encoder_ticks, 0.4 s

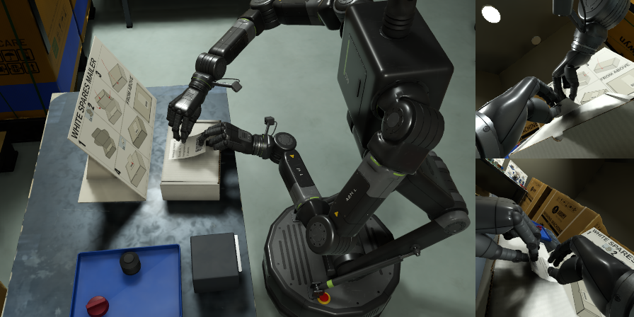R joints 59 47 -73 102 74 -19 -9, 521 -58 873, 28 41 -87, 49 71 50, 5, tips 15 37 124, 24 56 125, 6 57 126, -10 40 66, -22 39 60. L joints 30 16 -78 103 -72 -73 94, 463 -35 873, 90 -11 -42, -43 0 -90, 0, tips 15 -41 124, 23 -52 125, 6 -52 125, -10 -43 56, -22 -41 51. Torso joints 271. Base. Camera 467 879 1852, -7 -65 -76, -99 10 0
2722,2578,1216,3205,2887,1828,1951,5,15,37,124,24,56,125,6,57,126,-10,40,66,-22,39,60,2386,2234,1162,3222,1224,1221,3112,0,15,-41,124,23,-52,125,6,-52,125,-10,-43,56,-22,-41,51,271,0,0,2048

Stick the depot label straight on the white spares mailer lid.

2677,2544,1228,3193,2767,1839,2028,5,15,36,124,24,56,125,6,57,126,-10,40,66,-21,40,59,2374,2233,1155,3200,1203,1220,3139,0,15,-55,118,22,-46,122,5,-45,121,-11,-43,56,-21,-41,51,271,0,0,2048
